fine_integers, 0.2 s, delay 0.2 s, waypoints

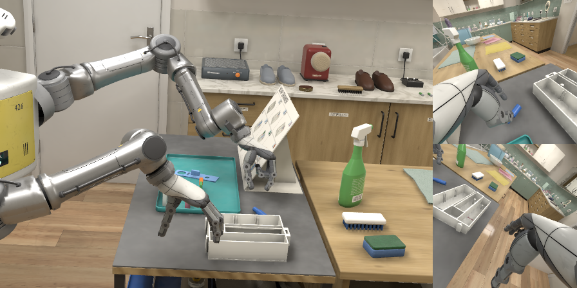R 711 -62 134, 2 1 -100, 93 37 2, 104, tips 9 -10 133, 25 112 135, 7 113 135, -11 113 131. L 728 366 92, 14 -36 -92, -92 -38 1, 16, tips 15 -28 134, 16 -73 135, 7 -47 80, -11 -43 71. Base. Camera 1211 -1119 760, -37 87 -33, 91 41 6
71100,-6247,13430,17546,25961,232,10370,875,-1002,13306,2488,11229,13491,651,11271,13533,-1136,11312,13133,72807,36602,9236,23884,-15970,4806,1581,1486,-2795,13400,1629,-7286,13494,660,-4704,8030,-1094,-4343,7112,0,0,0

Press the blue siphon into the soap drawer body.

71089,-6292,13457,17602,25890,101,10370,877,-993,13308,2491,11221,13493,655,11266,13535,-1140,11305,13136,72460,36885,8036,25606,-12116,6876,1647,1476,-2835,13395,1649,-7258,13511,681,-4638,8024,-1094,-4345,7172,-2,2,4
